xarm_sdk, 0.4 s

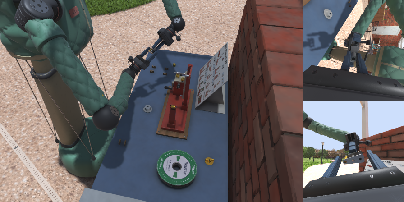R 523 144 293, 57 66 50, 66 -72 20, 78. L 539 162 307, -56 -66 -50, -50 -21 84, 17. Base. Camera 800 -1126 1131, -15 70 -70, 98 22 0
right.set_servo_cartesian([522.6, 144.4, 293.3, 21.9, -57.6, -156.4])
right.set_gripper_position(606)
left.set_servo_cartesian([538.5, 162.5, 307.2, 120.8, -12.0, -47.6])
left.set_gripper_position(130)
base.move(0.0, 0.0, 0.0)

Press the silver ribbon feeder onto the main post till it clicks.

right.set_servo_cartesian([523.4, 144.8, 293.1, 21.8, -57.6, -156.4])
right.set_gripper_position(297)
left.set_servo_cartesian([538.7, 162.7, 307.3, 120.8, -12.0, -47.6])
left.set_gripper_position(0)
